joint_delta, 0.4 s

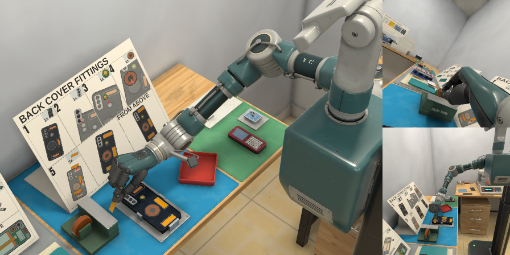R joints 76 12 -119 78 57 30 26, 487 243 105, 1 73 -68, 14 67 73, 0, tips 15 42 124, 16 53 126, 7 44 68, -10 41 61, -22 40 55. Torso joints 735. Base. Camera -302 811 1294, 48 -52 -70, -74 -67 -1

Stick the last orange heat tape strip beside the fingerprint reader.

R636511404546428424658500t500505498i501494498m500500500r500500500l500500500 B500500500
